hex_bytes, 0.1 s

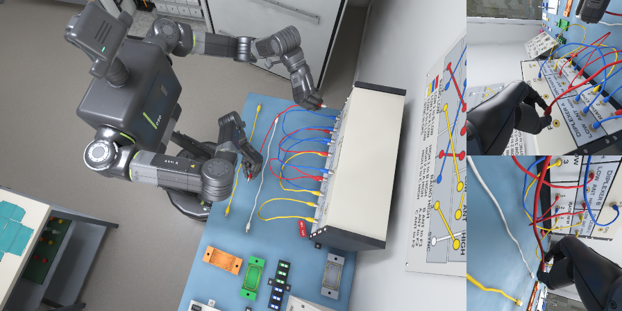R -61 1065 297, -22 64 -73, 95 -5 -32, 2, tips 14 35 124, 16 60 125, 7 44 64, -10 43 57, -22 41 52. L 177 826 462, 73 64 -22, 28 0 96, 2, tips 14 -35 124, 16 -59 126, 6 -45 64, -10 -42 57, -21 -42 52. Base. Camera 1150, -11 93 34, 99 12 0

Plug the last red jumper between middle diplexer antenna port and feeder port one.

7958007CC782806793FFF800800800800800800800800800800800800800800800800800800800800800FFF800800800800800800800800800800800800800800800800800800
